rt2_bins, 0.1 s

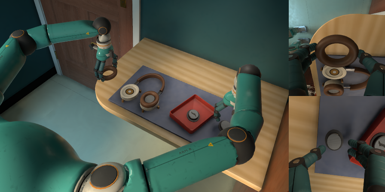R 620 -435 68, -1 3 -100, -18 98 3, 50, tips 0 -34 145, 12 33 147, -12 32 146. L 613 127 90, 0 -1 -100, 100 -9 0, 87, tips 0 54 145, 12 -50 147, -12 -50 147. Base. Camera -68 -395 816, 62 30 -72, 46 -89 2

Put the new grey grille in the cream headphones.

0 128 127 128 128 128 128 154 128 128 128 128 128 128 128 128 128 128 128 128 128 128 128 109 128 128 128 128 128 128 128 128 128 128 128 128
